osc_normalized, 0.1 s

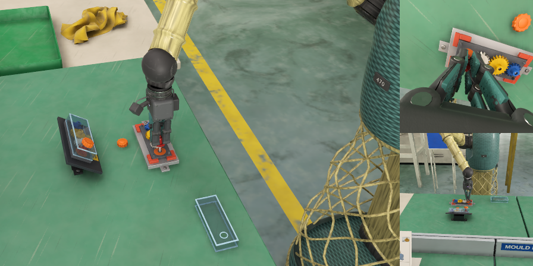R 765 -169 76, 0 -1 -100, -5 -100 1, 7. Base. Camera 1098 850 961, -32 -71 -63, -93 37 4

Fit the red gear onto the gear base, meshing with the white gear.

[0.003, -0.001, -0.003, 0.000, 0.000, 0.007, 1.00, 0.000, 0.000, 0.000]
